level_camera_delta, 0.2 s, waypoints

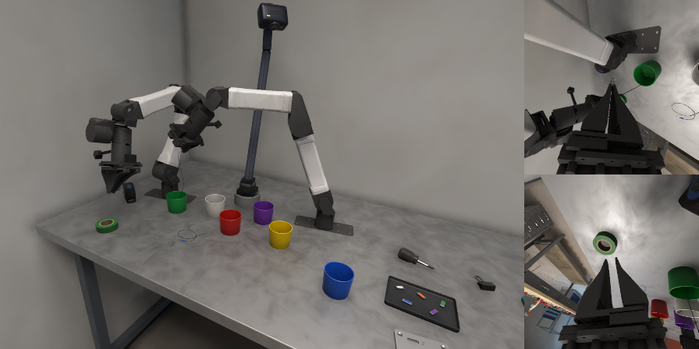R -462 402 803, 4 93 -37, 40 32 86, 13. L -248 290 913, -60 76 26, 58 64 -51, 3. Camera 507, 2 37 93, 100 -6 0

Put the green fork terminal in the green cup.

R500500500500500500500 L508506505491513505497
